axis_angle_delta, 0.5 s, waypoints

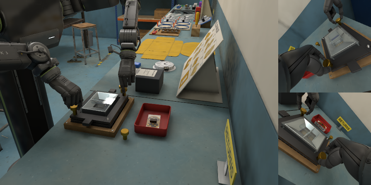R 421 -152 77, 0 1 -100, 97 23 0, 11, tips 13 23 104, 13 56 105, 6 37 53, -8 35 48, -18 35 43. L 499 47 77, 0 1 -100, -41 91 1, 11, tips 13 -23 104, 12 -56 105, 6 -38 52, -8 -34 48, -18 -33 44. Base. Camera 929 -600 473, -43 77 -47, 87 49 -1

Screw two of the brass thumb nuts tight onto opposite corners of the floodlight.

right position: 0.0 0.4 -0.1; rotation: 0.01 0.02 -1.00 36.9; gripper: 0.0; thumb: 0.3 1.3 -0.4; index: 0.2 -1.5 -0.4; middle: 0.0 0.1 0.0; ring: -0.1 0.1 -0.1; little: 0.0 0.0 0.0
left position: 0.0 0.0 0.1; rotation: 0.00 0.02 -1.00 45.3; gripper: 0.0; thumb: -0.1 -1.2 -0.4; index: 0.3 1.7 -0.5; middle: 0.0 0.0 0.0; ring: 0.0 0.1 0.0; little: 0.0 0.0 0.0
base: 0.0 0.0 0.0
